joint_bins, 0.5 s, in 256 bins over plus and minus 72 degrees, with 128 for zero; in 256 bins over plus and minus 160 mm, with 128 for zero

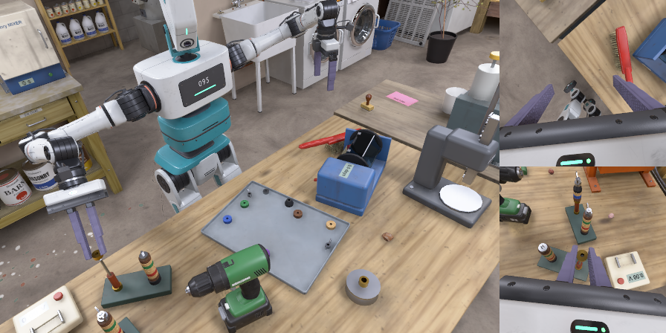R joints 114 105 -92 112 -108 77 30, 422 -599 189, 58 -26 -77, -41 -91 0, 23. L joints 122 72 -94 102 106 -114 89, 387 399 230, 0 0 -100, 83 -56 0, 128. Torso joints 378. Base. Camera 1075 -649 832, -58 51 -64, 71 70 -9

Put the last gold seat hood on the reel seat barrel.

124 131 124 130 125 120 130 38 128 128 128 128 128 128 128 255 128 128 128 128
